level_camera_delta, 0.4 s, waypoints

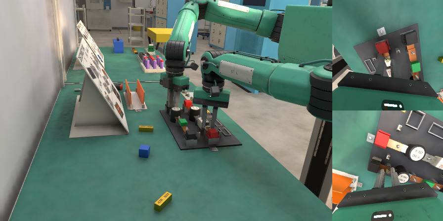R 42 377 990, 0 100 1, 69 1 -72, 18. L 157 379 827, 0 100 0, -96 0 28, 18. Base. Camera 1229, 2 38 93, 100 -4 0

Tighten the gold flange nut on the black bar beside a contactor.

R500501500500392500500 L500501500500392500500 B500500500
